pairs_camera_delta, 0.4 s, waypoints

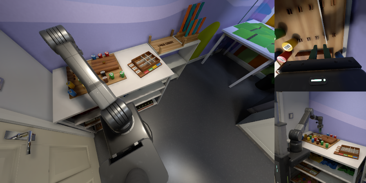R -534 -291 895, 1 51 86, -36 -80 48, 20. Base. Camera 720, 0 -51 -86

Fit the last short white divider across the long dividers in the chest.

position x=-70 y=+21 z=+15 rotation rx=+0.0 ry=-4.8 rz=-7.7 | base forward=+0 left=+0 turn_left=+0.0
